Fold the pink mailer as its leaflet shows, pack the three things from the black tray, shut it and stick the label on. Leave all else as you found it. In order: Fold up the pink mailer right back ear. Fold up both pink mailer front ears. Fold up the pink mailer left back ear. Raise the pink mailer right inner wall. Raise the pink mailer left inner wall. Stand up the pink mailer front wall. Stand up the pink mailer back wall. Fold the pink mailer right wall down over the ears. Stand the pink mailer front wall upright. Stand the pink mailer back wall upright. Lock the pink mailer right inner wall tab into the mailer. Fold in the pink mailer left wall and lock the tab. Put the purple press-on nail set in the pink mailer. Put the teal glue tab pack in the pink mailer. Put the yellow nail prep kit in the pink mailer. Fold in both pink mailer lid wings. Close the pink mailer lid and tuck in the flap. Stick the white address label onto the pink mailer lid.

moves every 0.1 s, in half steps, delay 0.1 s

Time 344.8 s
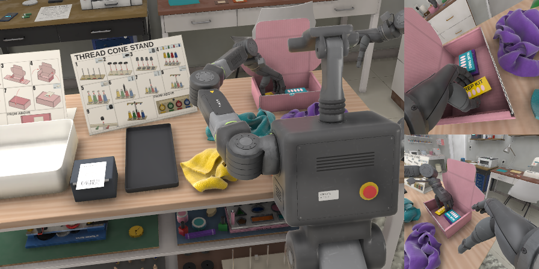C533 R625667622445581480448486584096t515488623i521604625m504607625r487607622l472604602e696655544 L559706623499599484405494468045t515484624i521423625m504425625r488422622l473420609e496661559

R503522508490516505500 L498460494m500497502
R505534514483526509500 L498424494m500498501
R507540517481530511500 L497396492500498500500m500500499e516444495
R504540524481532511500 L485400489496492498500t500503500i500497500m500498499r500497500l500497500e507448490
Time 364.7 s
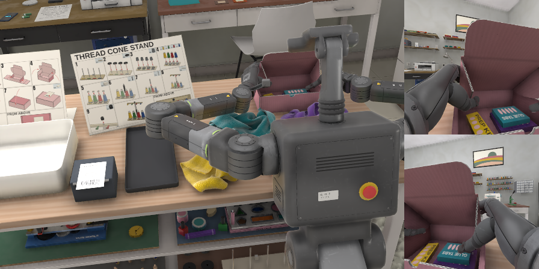C533 R594684627426546550512436576096t516486622i521604625m504605625r487605622l472601604e695676547 L555685626565545560523564427043t514479623i521423625m504420624r488419621l473421609e462675538

R534478474t500500499e526476468
R557464462t500502501e542468445
R569454459500500498500t499504502i500499500m500499500r501499500l500499500e549464429
R569452463497500492500t501504502
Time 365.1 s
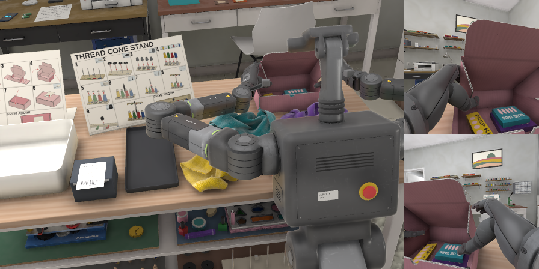C533 R602678622427546550512436576096t516485622i521605624m504606625r487607622l472604602e700672541 L555685626566545560523564427043t514479623i521423625m504420624r488419621l473421609e462675538

R554454478491502483500t500503501
R530462496486504475500
R511468509482504469500t499502501i500498501m500497500r500497500l500499501
R503472512481506464500l500500501
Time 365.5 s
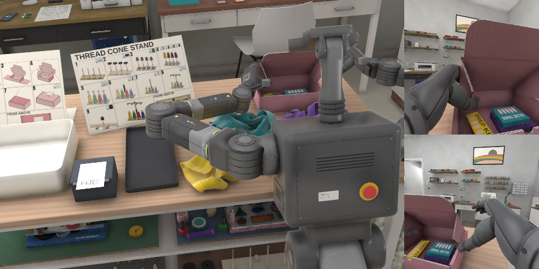C533 R611670619434557548506440580096t516489623i521604624m504605625r488605622l472603602e706663530 L555685626565545561523564427043t514479623i521423625m504420624r488419621l473421609e462675538

R503472512481506462500l500499501
R503472512481506462500
R503470514479504462500t500502500i500498500m500498500r500499500l500498501
R503468518479498464500
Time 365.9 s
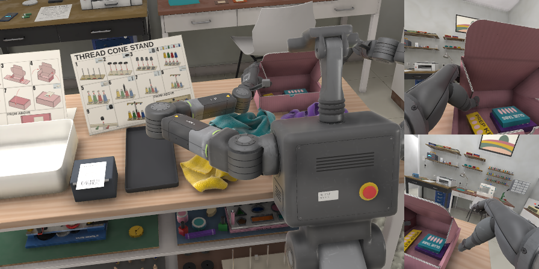C533 R613665621452578541495451587096t515491624i521602625m504603625r488603622l472601604e701649533 L555685626566545561523564427043t514479623i521423625m504420624r488419621l473421609e462675538

R499464520478488470500t500503500i500498500m500499500r500497500l500499501e458446527
R497462520478478478500t500506501i500497500m500498500e464468529
R495460520479470488500t500503500i500498500r499500500l500499501e465482534
R495462520482464497500t500502500m500499500r500496500l500498501
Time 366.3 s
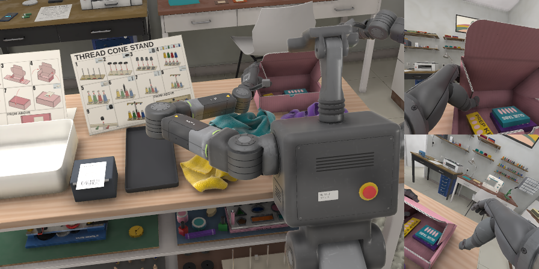C533 R614658625465590525479467592089t515496624i521598625m504600625r488600622l472599605e694638537 L555685626566545561523564427043t514479623i521423625m504420624r488419621l473421609e462675538

R495464520484462501500t500509501i500495501m500497500 Lt501487498i500505500
R493466519484462501500t500501500i500498500m500496500r500498500
R493472516486468503500t500508501i500496501m500497501r500499500
R493484508492480501500t500497499i500501499m500498500
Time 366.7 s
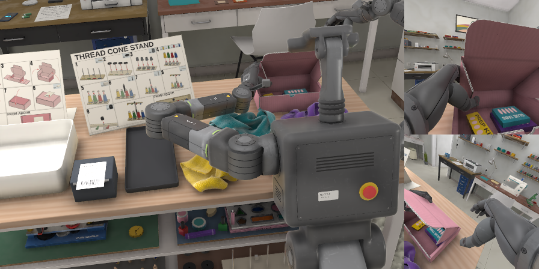C533 R612651629462592505457478587080t515501625i521595626m504597625r488597622l472597606e687638545 L555685626565545561523564427043t515479623i521423625m504420624r488419621l473421609e462675538

hold
hold
Ri500501500
Rt500501500i500498500m500498500r500498500l500499501
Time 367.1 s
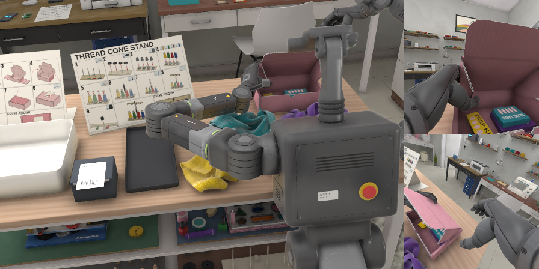C533 R612649629461592500452479585082t515498624i521596625m504596625r488596622l472597606e684639548 L555685626565545561523564427043t515479623i521422625m504420624r488419621l473421609e462675538

R480494495
R457486491t500503500i500497500r500499500
R431478487t500504500i500498500r500497500l500497501e463468511
R419478486t500510501i500495501m500497500r500494500l500495502e457466513
R407484481500502500500t500504500i500496500m500496500r500497500e453464513
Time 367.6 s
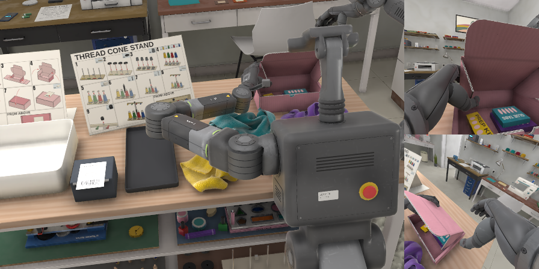C533 R605647628461592500452479585077t515501624i521593625m504594625r488595622l472595607e681636550 L555685626566545561523564427043t515479623i521423625m504420624r488419621l473421609e462675538

R397494476t500505500m500499500r500494500l500495502e449468516
R392504470t500499500i500500499m500499500r500499500e447470516
R390512468t500503500i500496500m500495500r500496500l500496500e445474516
R404520465r500497500e453476511
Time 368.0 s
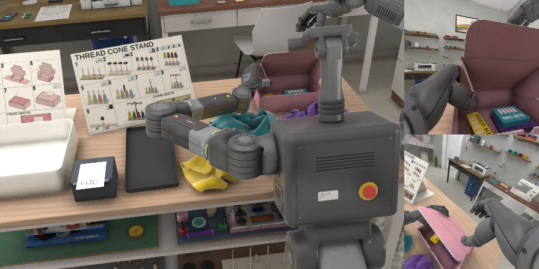C533 R585645624461592500452480586068t515507624i521589625m504591625r488588622l472589609e672629552 L555685626566545561523564427043t515479623i521422625m504420624r488419621l473421609e462675538

R421526462m500495500e464480505
R453534460t500505500i500496500m500499500l500501500e486486497
R483540461t499500500i500499500m500499500e509496493
R500546468t500499500m500499500e519502491
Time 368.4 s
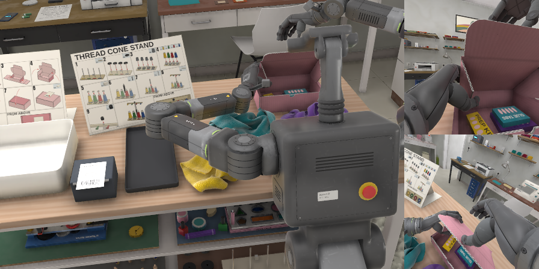C533 R570649618461592500452480586061t515509624i521585625m504586625r488586622l472586609e665625553 L554685626566545560523564427043t515479623i521422625m504420624r488419621l473421609e462675538

R504554476t500496500e518508495 L500500500
R503562488t500495500m500499500e510512503
R502566498t499497500i500498500m500498500r500499500l500498500e505516508
R502564506t498499500m500497500r500497500e501518512
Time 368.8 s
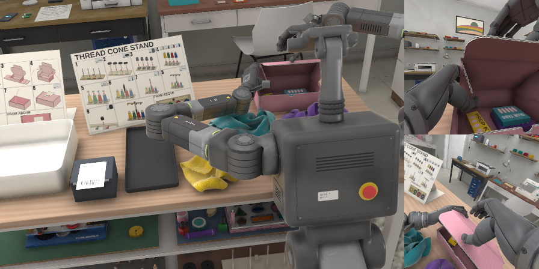C533 R569658613461592501453479586058t517511624i521584625m504585625r488586622l472587609e668626552 L555686626565544561523565428043t513479623i521423625m504420624r488418621l473421609e462676538

R503556510t497500500m500498500e499516512
R503540508t496500500
Lt503487499r499504500
Rt495499500
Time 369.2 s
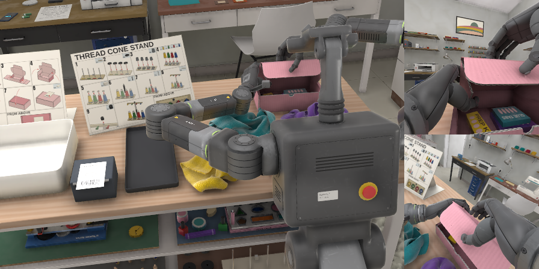C533 R569667614461592500453480586056t517511624i521582625m504583625r488583622l472585609e668628554 L554686626566544561524565428043t513479623i521423625m504420624r488418621l473421609e462676538

hold
Rt495500500
Lt502492499i500503500m500501500r500503500
Lt500499500i500501500m500501500r500501500
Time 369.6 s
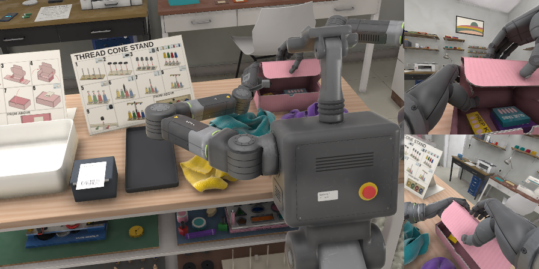C533 R569668614461592500453480586057t516510624i521582625m504583625r488583622l472585609e668628554 L554685626566544561523565428043t514480624i521423625m504420624r488418622l473421609e462676538

Rt496501500 Lt500501500i500499500m500499500r500499500l500499500
Lt500501500i500498500m500498500r500498500l500498500
Lt501500500i500498500m500497500r500497500l500497500
Rt497502500 Lt500501500i500497500m500497500r500497500l500497500
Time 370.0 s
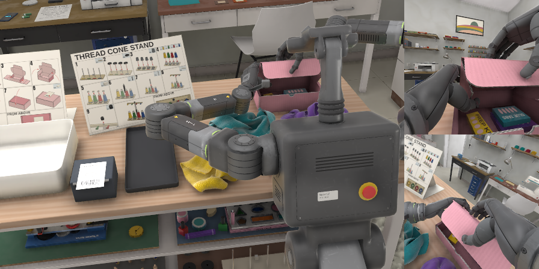C533 R569668614461592500453480586057t515510625i521582625m504583625r488583622l472585609e668628554 L554686626565545561523565427047t513483624i521422625m504419625r488417622l473421609e462675538

Lt501502500i500496500m500497500r500497500l500496500
Lm500499500r500499500
Lm500501500r500502500
Rt498502499
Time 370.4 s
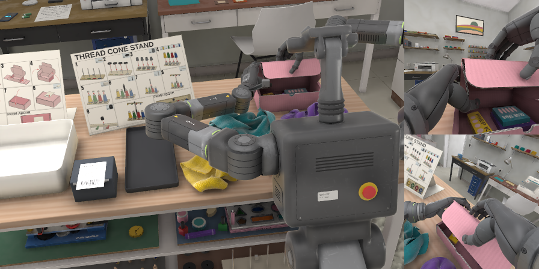C533 R569668614461592500453480586057t514511625i521582625m504583625r488583622l472585609e668628554 L554685626565545561523565427054t514486624i521417625m504416625r488414622l473416609e462675538

Lt501505500i500498500m500499500r500499500l500496500
Rt499502499 L500500498t501507500i500497500m500497500r500498500l500498500
Rt499502500 Lt501508501l500497500
L498500496t502509501i500496501m500496501r500497500l500496499
L498500496i500498501r500498500l500497500
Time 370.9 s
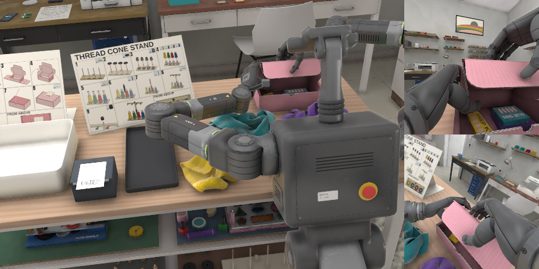C533 R569668614461592500453480586057t514511624i521582625m504583625r488583622l472585609e668629554 L554685626565545561523565427062t514492624i521414625m504415625r488414622l473413609e462675538

L498500496t502508500i500495500m500495500r500495500l500496499
Rt499503500 L500498496t501506500m500495500r500495500l500496499
L500498496t500507499i500494499m500494500r500494500l500496498
Rt500503500 L498498496t500507499i500495500m500495500r500495500l499495498
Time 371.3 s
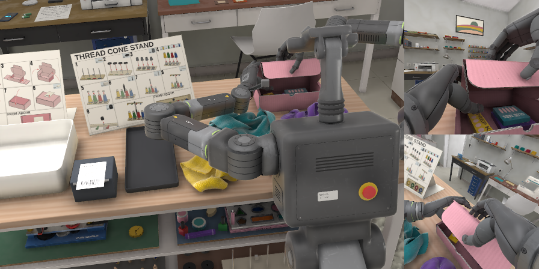C533 R569668614461592500453480586057t514511624i521582625m504583625r488583622l472585609e668629554 L554685626565545561523565427077t516501624i521409626m504409625r487409622l473408608e462675537

L498500496t500506499i500495500m500495500r500495500l499495498
L498500496t500505499i499495500m500495500r500495500l499494498
Lt500504500i499496500m500495500r500496500l499495498
L498500496t500504500i500496500m500496500r500496500l500496498
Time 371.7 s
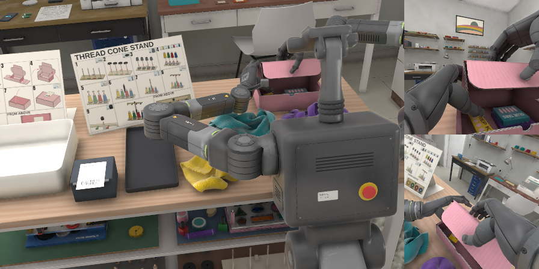C533 R569668614461592500453480586057t515511624i521582625m504583625r488583622l472585609e668629554 L553684625565545561523565427090t516509623i521403625m504403625r487402622l472403606e461675537

L498500496t500503499i500496500m500496500r500496500l500496498
L498498496t501502499i500496500m500496500r500495500l500496498
L498498496t501503499i500496499m500495500r500494500l500496498
L495494492t499502499m500496500
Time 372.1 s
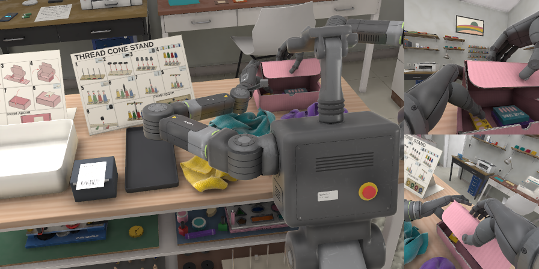C533 R569668614461592500453480586056t515512624i521583625m504583625r488583622l472585609e668629554 L553684625565545561523565427096t515513622i521398625m504398625r487398622l472399604e461675536

L485490483t498501499
Ri500498501 L472480472t500499500
L451466456t501498501e460470447
L436456449498502502500t501497502r500501500e451460428
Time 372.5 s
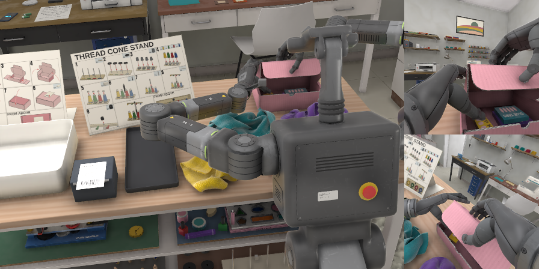C533 R569668614461592500453480586056t515511624i521583625m504583625r488583622l472585609e668629554 L550682622565545561523564427096t514515622i521396625m504394625r487393622l472396602e458673533

Rt499502501 L433454453496502506500e454454424
L444462466491502511500t500496501i500501500m500502500r500503500l500501501e469444437
Ri500498499 L463472483484502521500t500497501
Rt500504500i500501499m500499500r500497500l500496500 L480478499480502531500
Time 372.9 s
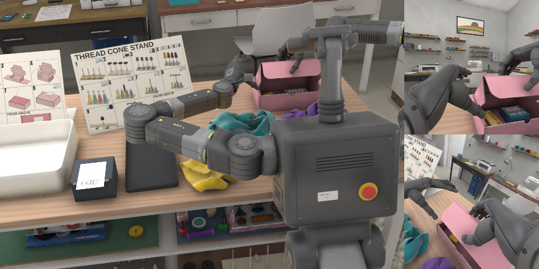C533 R569668614461592500453480586057t515510625i521582626m504583625r488583622l472585609e668629554 L538674613564549559520563425096t515512623i521397625m504394625r487394622l472396603e449665519

Rt500508499i500499499m500498500r500496500l500495500 L490484503475504534500i500497499
Rt500509499r500501500l500501500 L490484505475504534500t500498501i500498499m500503500r500502500l500501501
Rm500498500r500497500l500498500 L488484505475502534500t500494501m500501500l500502501e535396493
Rt500507499i500496500m500497500r500496500l500497500 L488482505475502534500t500499500i500496499r500500499l500499500e536414497
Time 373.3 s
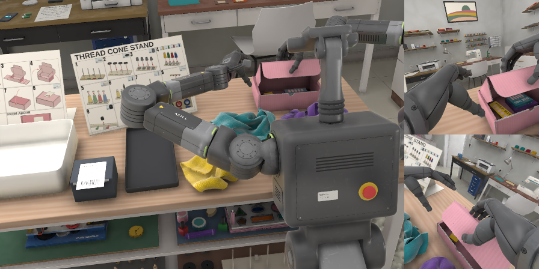C533 R569668614461592500453480586054t516513625i521583625m504581625r488580622l472582609e668629554 L534671613553570548506554416096t515509624i521401626m504396625r487396622l472397603e452646516

Rt499507499m500497500l500495500 L490484505476502532500t500497501i500496499m500501500r500501500l499500500e534436505
Ri500496500r500497500l500497500 L492486505476504532500t500492502i500499500m500503500r500503500l499501501e531458514
Rt499504500m500497500r500498500l500498500 L494488506477506534500t500498500i500500499l500502501e528476526
Rr500498500l500498500 L497492508479510535500i500502500m500503500e527490536
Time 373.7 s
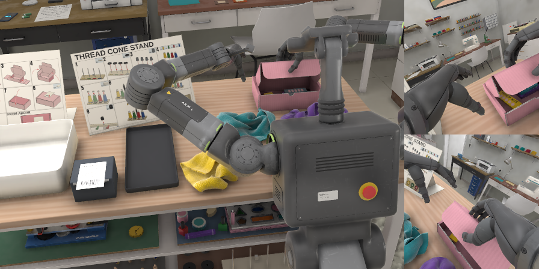C533 R569668614461592500453480586049t517516624i521581625m504580625r488576622l472578609e668629554 L530668614536586535495540408090t515504625i521399626m504398625r487398622l472399604e458634516

Rt499502500i500498500 L501494514483514535500t500504499i500499500m500501500l500501500e529496542
Rt498501500i500499500 L507500519488520531500t500495501i500503501m500503500r500503500l500501500
L516504525496528528500t500499500i500503500
L522510528502532524500t500495500i500503500m500501500r500502500
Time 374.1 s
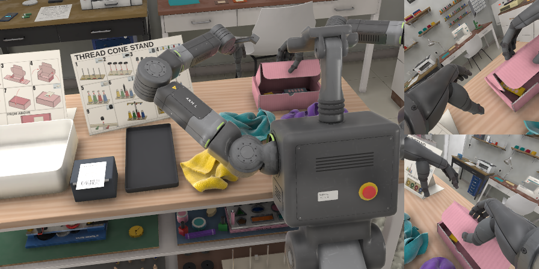C533 R569668614461592500453480586049t517516625i521581625m504579626r488574622l472577609e668629554 L529667616517596521479525406088t515504625i521400626m504401625r487401622l473404606e463632524

Rt498501500 L524514530506534521500t500488501i500505501m500503500l499497499
L526516532509536515500t500503499i500498499m500501500
L528518532511538513500t500501500i501500500m500501500
L528518532511538511500t500497500i500502500m500502500r500502500l499500500
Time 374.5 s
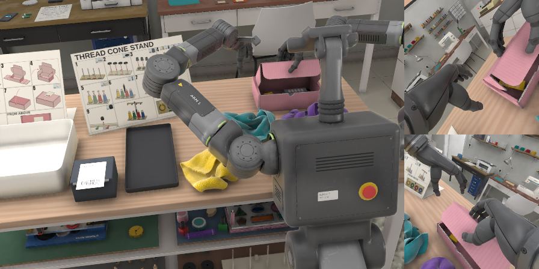C533 R569668614461592500453480586049t517515625i521580625m504579626r488574622l472577609e668628554 L533669623509597521454523414075t515495626i521405627m504404625r487403622l473404606e468635531

Rt498501500 L530516532511538511500t500502499i500501499m500501500
L528518532511538511500t500499500i500501500m500502500e527528540
L528518530511538511500t500505499i500497499m501500500l500499500
L528516530513538511500i500499500m500499500l501500500
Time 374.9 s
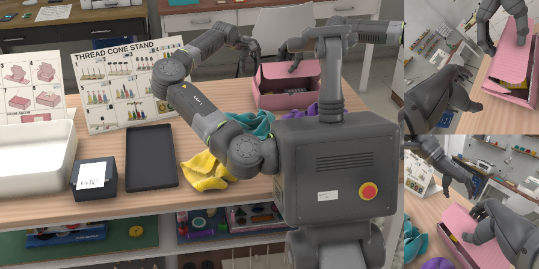C533 R569668614461592500453480586049t517515625i521580625m504578626r488574622l472577609e668629554 L539672630507596526432524431078t515498625i521406626m504405625r488405622l472404606e472641539

L528516532513538511500t500503499m500499500
Rt498497500i500502500m500504500r500507500l500505500 L528518532511538513500t500500499i500503500m500501500r500501500l500502501
Rr500509500l500508500 L528518532511538513500t500496500i500502500m500502500
L530518530511538511500t500499500i500500499m500501500
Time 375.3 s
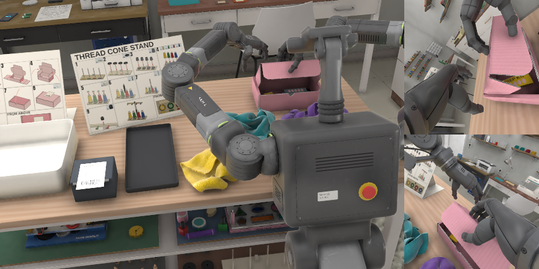C533 R569668614461592500453480586050t517515625i521580625m504579626r488576622l472577609e668629554 L544675637508595531415522453081t515501624i521405626m504405625r488405622l473404607e478648547

Rt498497500 L528518530511538511500i500501500m500501500r500501500
Rt497498499 L530520532511538511500
Rt497498499 L538524533511538511500i500501500
L548530528507532511500
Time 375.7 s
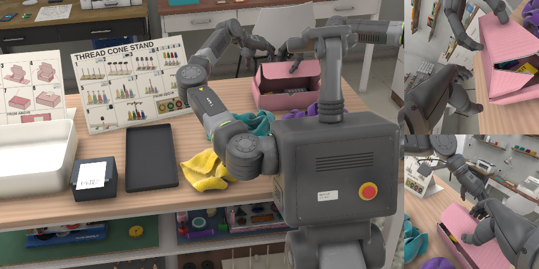C533 R569668615461592500453480586055t517512625i521582625m504582626r488583622l472584609e668629554 L550678643509593536404518478078t515499624i521407625m504406625r488406622l472405607e489654555

Rt496499500 L557536516502520506500
L552532508e563504517
L530520500500502500500
hold
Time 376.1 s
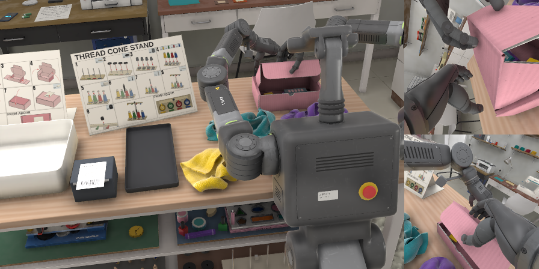C533 R570668615461592500453480586057t516510624i521582625m504582626r488583622l472584609e668629554 L560685648511593536401514494078t515499624i521407625m504407625r488406622l472405607e505657561

Rt496501500 L498502496500500500500
hold
hold
Rt497502500
